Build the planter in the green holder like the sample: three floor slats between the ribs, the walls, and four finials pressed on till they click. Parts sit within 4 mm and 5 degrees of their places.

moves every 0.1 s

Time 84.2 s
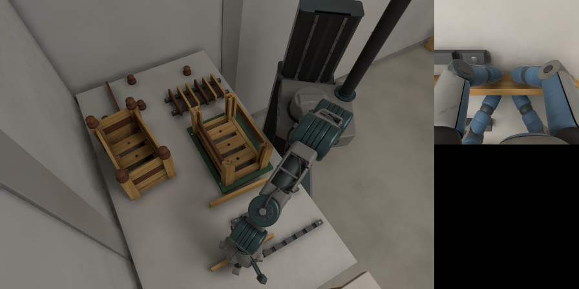C560 R519737286500600500404500529028t500476657i522500657m500524657r476500657e560645339

Ri496500500m500496500r505500500
Rt500504500i496500500m500496500r505500500
Rt500504500i496500500m500496500r505500500
Rt500504500i496500500m500496500r505500500
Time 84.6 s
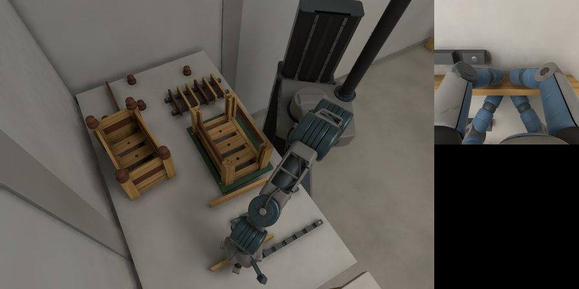C560 R519737286500600500404500529020t500481657i519500657m500520657r481500658e560645339

Rt500499500i501500500m500495500r499500500
Rt500508496i487500493m500487493r514500493
R499500500t500517490i473500483m500474484r527500483
Rt500524485i464500474m500466475r536500474
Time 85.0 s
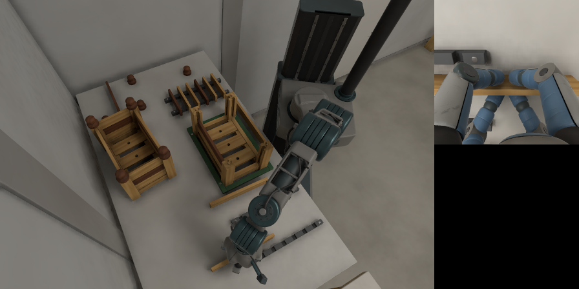C560 R519737286500600500404500529014t500483656i517500656m500516656r484500656e560645339

Rt500522486r533500476
Ri467500476r532500477
Rt500520488i467500477
hold
hold
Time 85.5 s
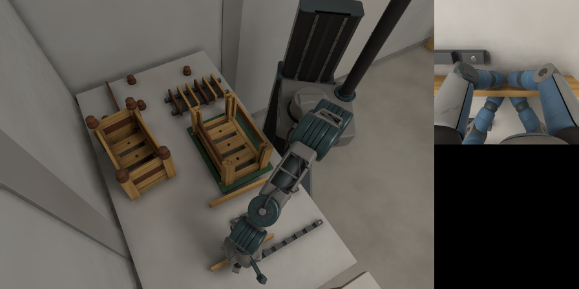C560 R519737286500600500404500529012t500485655i515500656m500515656r485500656e560645339

R501490500
R500479501
R499467504500498500500
R498458509500496499500
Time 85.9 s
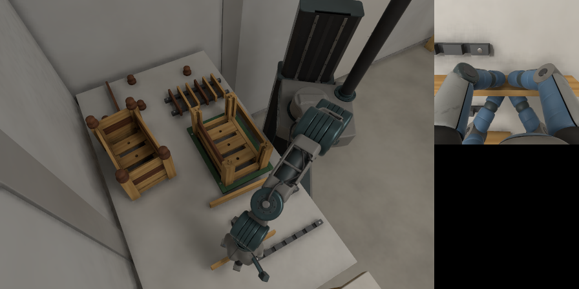C560 R519727287500600500404500527012t500484655i515500656m500515656r485500656e561642342

R495452520500490499500
R492449531500485500500
R490453541501480500500
R489458547501476500500
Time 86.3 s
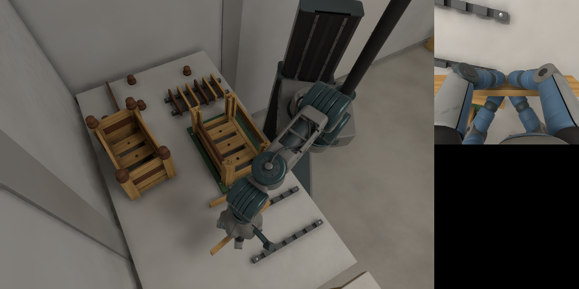C560 R516709299500600500400500508012t500484655i515500656m500515656r485500656e564632352

R488464552501474499500
R487469556501473499500
R486474558501471500500
R486477559501470500500
